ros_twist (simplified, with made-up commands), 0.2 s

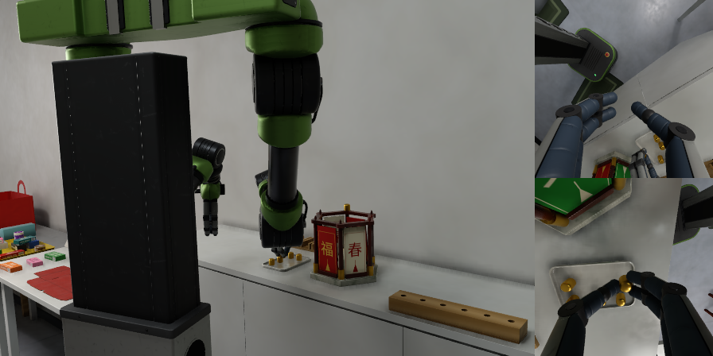R 606 26 60, -8 2 -100, -97 24 8, 8, tips 0 -13 145, 12 12 146, -12 13 147. L 437 179 159, -9 -3 -100, 87 49 -9, 19, tips 0 19 145, 12 -18 147, -12 -18 146. Base. Camera -794 -595 509, 89 43 -14, 43 -90 -3

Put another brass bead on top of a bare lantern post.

right_twist: {linear: {x: 0.052, y: 0.005, z: 0.141}, angular: {x: -0.14, y: -0.17, z: -0.04}}
right_gripper: {position: 0.000}
right_thumb: {thumb_x: 0.000, thumb_y: 0.000, thumb_z: 0.000}
right_index: {index_x: 0.000, index_y: 0.000, index_z: 0.000}
right_middle: {middle_x: 0.000, middle_y: 0.000, middle_z: 0.000}
left_twist: {linear: {x: 0.000, y: 0.000, z: 0.000}, angular: {x: 0.00, y: 0.00, z: 0.00}}
left_gripper: {position: 0.019}
left_thumb: {thumb_x: 0.000, thumb_y: 0.000, thumb_z: 0.000}
left_index: {index_x: 0.000, index_y: 0.000, index_z: 0.000}
left_middle: {middle_x: 0.000, middle_y: 0.000, middle_z: 0.000}
cmd_vel: {linear: {x: 0.000, y: 0.000}, angular: {z: 0.00}}
